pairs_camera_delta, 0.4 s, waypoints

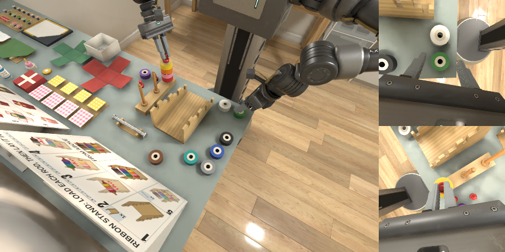R -91 -269 711, 26 78 57, -77 52 -37, 11. L 204 -83 714, -37 21 91, 68 -60 42, 66. Camera 1437, 3 -53 -84

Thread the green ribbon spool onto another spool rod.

R: position x=+0 y=+4 z=+7 rotation rx=+0.0 ry=+0.4 rz=+0.3 grip=-11
